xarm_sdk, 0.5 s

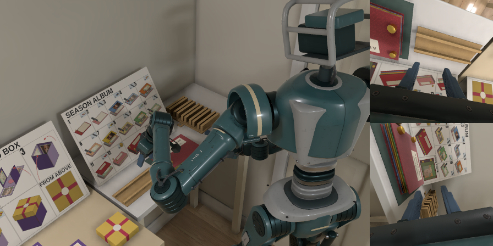R 320 234 97, 72 67 -18, 12 12 98, 40. L 263 491 103, 22 25 -94, -62 78 7, 50. Base. Camera -865 652 1155, 76 -21 -62, -26 -96 0
right.set_servo_cartesian([319.9, 234.0, 97.0, 100.1, 0.3, 132.9])
right.set_gripper_position(309)
left.set_servo_cartesian([263.4, 491.3, 102.9, 175.9, 19.3, -143.1])
left.set_gripper_position(384)
base.move(0.0, 0.0, 0.0)

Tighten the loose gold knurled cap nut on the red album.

right.set_servo_cartesian([319.8, 234.4, 96.8, 100.1, 0.3, 132.9])
left.set_servo_cartesian([256.0, 519.7, 108.0, 175.2, 24.8, -136.6])
base.move(0.1, 0.0, 0.0)
